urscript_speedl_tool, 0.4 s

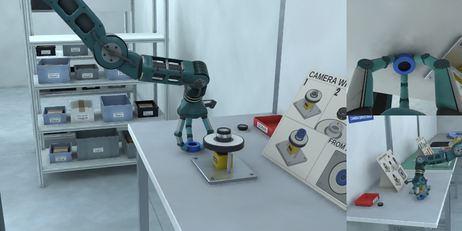R 62 461 1213, 1 100 -8, 17 -8 -98, 50, tips 0 -33 152, 29 17 152, -29 17 152. Base. Camera 481, 0 29 96, 100 0 0

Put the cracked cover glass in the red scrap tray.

speedl(in_tool([0.001, 0.006, -0.044, 0.00, 0.02, 0.00]), a=5)
rq_move(156)
set_thumb([0.000, -0.010, 0.000])
set_index([0.007, 0.004, 0.000])
set_middle([-0.008, 0.004, 0.000])
set_base([0.000, 0.000, 0.000])
